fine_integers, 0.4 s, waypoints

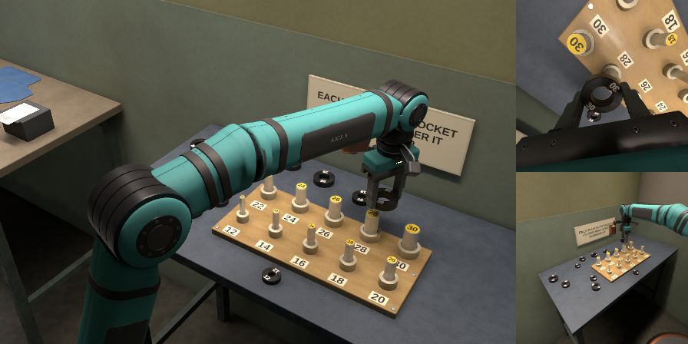R 742 -287 109, 1 0 -100, -85 53 0, 58. Camera -194 -516 830, 71 41 -58, 50 -86 0
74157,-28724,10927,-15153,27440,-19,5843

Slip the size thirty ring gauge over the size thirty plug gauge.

72198,-36113,9639,-14877,27597,-6,5325
